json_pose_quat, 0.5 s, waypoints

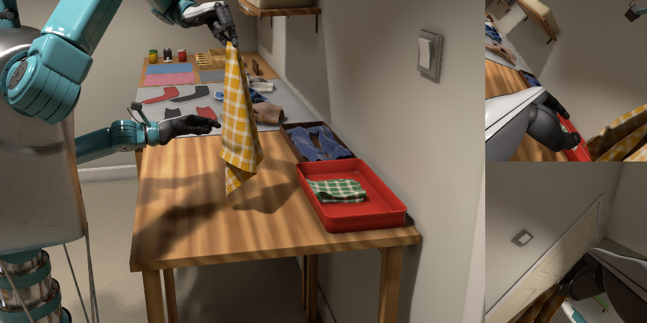R 495 -155 410, 12 -68 -72, 12 -71 69, 0, tips 15 41 125, 16 52 126, 6 45 63. L 492 -38 186, 46 -89 1, -89 -46 1, 18, tips 15 -24 124, 15 -70 125, 7 -44 74. Base. Camera -123 -1186 603, 49 79 -37, 84 -53 -3
{"right": {"position": [0.495, -0.155, 0.410], "rotation": [0.371, 0.925, 0.076, 0.032], "gripper": 0.000, "thumb": [0.015, 0.041, 0.125], "index": [0.016, 0.052, 0.126], "middle": [0.006, 0.045, 0.063]}, "left": {"position": [0.492, -0.038, 0.186], "rotation": [0.370, 0.603, -0.364, 0.605], "gripper": 0.018, "thumb": [0.015, -0.024, 0.124], "index": [0.015, -0.070, 0.125], "middle": [0.007, -0.044, 0.074]}, "base": [0.000, 0.000, 0.000]}

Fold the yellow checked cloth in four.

{"right": {"thumb": [0.016, 0.054, 0.120], "index": [0.019, 0.039, 0.121], "middle": [0.007, 0.045, 0.063]}, "left": {"position": [0.480, -0.068, 0.175], "rotation": [0.381, 0.584, -0.364, 0.617], "gripper": 0.010, "thumb": [0.016, -0.029, 0.124], "index": [0.015, -0.064, 0.125]}}
